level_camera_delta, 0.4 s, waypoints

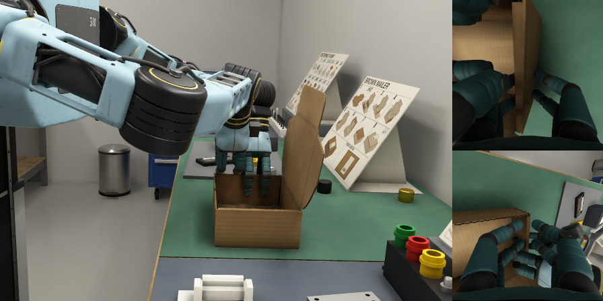R 15 259 1006, -6 83 56, -8 -56 82, 12, tips 18 -14 131, 19 14 131, -19 14 131, -19 -14 131. L 78 325 1025, 3 95 -30, -7 30 95, 9, tips 18 17 130, 19 -8 127, -19 -10 127, -19 14 129. Base. Camera 357, 1 22 98, 100 -4 0

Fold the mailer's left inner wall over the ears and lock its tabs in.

R501513500500500500501t500500500i500500500m500500500r500500500 L500502499493500500491t500499500i500505498m501505498r500497499 B500500500
